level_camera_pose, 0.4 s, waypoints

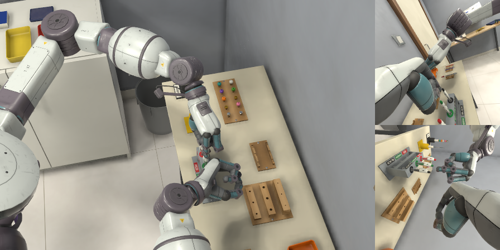R 113 1239 696, 89 46 1, 2 -5 100, 0, tips 24 49 132, 28 66 135, 9 55 85. L 17 1260 817, 8 94 -33, -50 33 80, 0, tips 29 -54 100, 26 -59 153, 8 -54 93. Base. Camera 2241, -3 81 59, 100 3 0
R528810424589546501502495600000t500500500i500500500m500500500 L504815454508594467450533580000t500500500i500500500m500500500 B500500500

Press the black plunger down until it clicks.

R528810424589547501502495600000t501502500i500499499 L505819450508594466450533580000t500499500
